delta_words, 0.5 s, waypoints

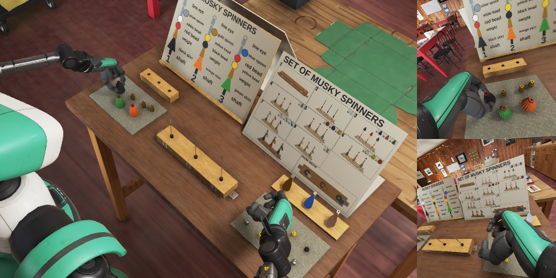R 135 1026 581, -47 58 67, 81 -1 58, 11, tips 18 28 106, 18 65 107, 6 43 74, -10 40 66, -22 39 60. L -297 1130 1078, 30 94 -19, -52 -1 -85, 10, tips 15 -30 124, 15 -66 125, 7 -44 64, -10 -41 57, -21 -41 52. Base. Camera 1181, 0 80 60, 100 -1 0

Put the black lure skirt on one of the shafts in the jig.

R right 0 close 1t500500500i500499500m500500500r500500501l501500501 L right 35 up 79 near 36 cw 2 close 10t501492498i501508498m500500499r500498498l500499499 B500500500
